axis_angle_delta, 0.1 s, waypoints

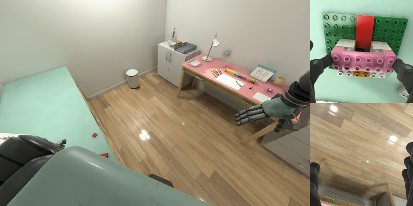R 491 -318 399, 0 0 -100, 0 100 0, 126, tips 0 -75 145, 23 74 147, 0 74 147, -23 74 147. L 81 644 72, 0 1 -100, -47 -88 -1, 89, tips 0 57 145, 23 -78 145, 0 -50 146, -23 -85 142. Base. Head 20 49. Camera 126 26 799, 62 22 -75, 34 -94 0

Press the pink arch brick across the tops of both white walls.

right position: 0.0 0.1 0.0; rotation: -0.48 -0.88 -0.04 0.1; index: 0.0 0.0 0.0; middle: 0.0 0.0 0.0; ring: 0.0 0.0 0.0
left position: 0.1 -0.2 -0.9; rotation: 0.05 -0.57 0.82 0.4; gripper: 7.5; thumb: 0.0 -2.9 -0.1; index: 0.0 0.0 0.0; middle: 0.0 4.3 -0.9; ring: 0.0 0.0 0.0
base: -0.1 0.0 0.0
